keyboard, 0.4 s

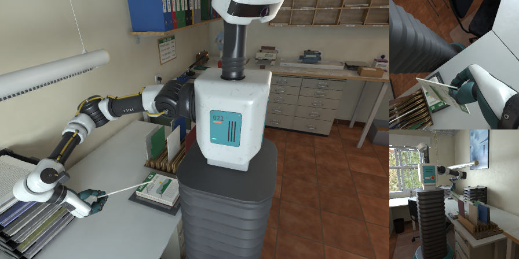R -350 589 541, 39 44 81, 41 70 -58, 0, tips 15 39 123, 20 53 125, 5 51 124, -12 49 121, -26 55 108. Base. Camera 864, -2 51 86, 100 4 0

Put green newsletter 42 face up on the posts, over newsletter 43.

> d13 f59 w64 i14 e19 l3
